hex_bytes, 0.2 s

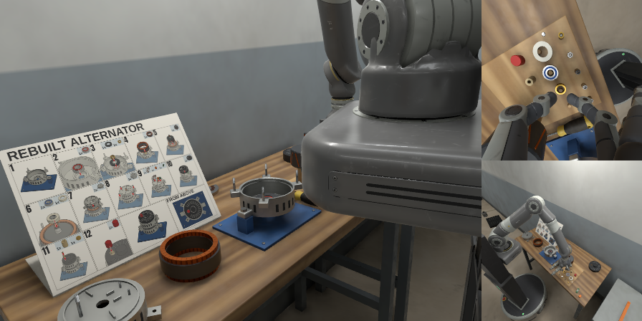R 264 372 988, 0 100 0, 28 0 -96, 17, tips 0 -21 176, 30 125 157, 0 20 178, -30 125 157. Base. Camera 433, -2 31 95, 100 7 0

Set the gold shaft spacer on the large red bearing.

8017FF84F800800800E27800800800800800800800800800800800800800800800
